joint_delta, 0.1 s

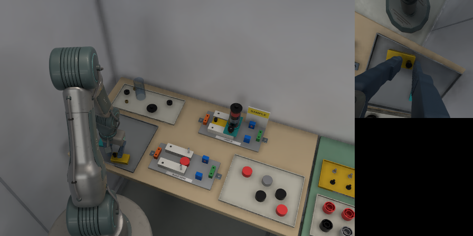R joints -35 30 136 24 14 -8, 320 236 54, -4 9 -100, -36 93 10, 28. Torso joints 249. Base. Camera -148 -421 1261, 50 35 -79, 55 -84 -2

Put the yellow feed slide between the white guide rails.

R504522500541480454498 B500500500
